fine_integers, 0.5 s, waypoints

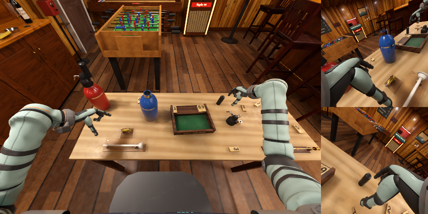R 546 -412 111, 2 16 -99, 99 -11 0, 42, tips 13 2 104, 13 76 106, 5 37 62. L 364 256 153, -12 -40 -91, -96 29 0, 61, tips 13 11 103, 13 -89 104, 5 -37 62. Base. Head 0 46. Camera 137 0 580, 60 0 -80, 0 -100 0
54565,-41172,11145,-22555,-20170,-1847,4164,1291,227,10447,1266,7642,10558,540,3660,6212,36447,25647,15332,16440,-22278,3629,6073,1273,1061,10322,1326,-8884,10393,525,-3661,6241,0,0,0,-9,8003

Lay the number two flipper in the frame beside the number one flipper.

55467,-54351,7285,-21959,-18173,-4531,4197,1295,195,10445,1269,7662,10556,542,3667,6143,36455,25602,15334,16435,-22267,3625,6036,1267,1024,10334,1369,-8897,10428,528,-3672,6252,8,13,-2,-26,8016
